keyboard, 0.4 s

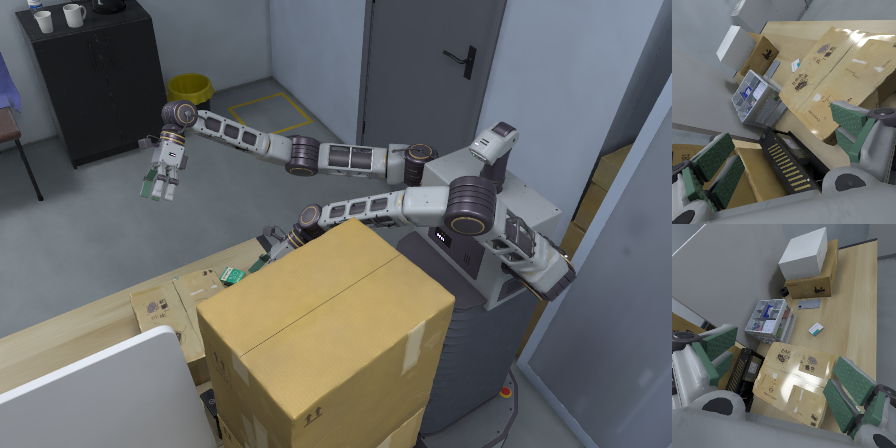R -432 1007 1151, -23 64 -74, -50 57 65, 112. L -171 1153 993, -69 61 -39, -9 46 89, 112. Camera 1468, 2 68 73, 100 -3 0

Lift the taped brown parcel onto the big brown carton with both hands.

R> a1 f37 L> f36 s1
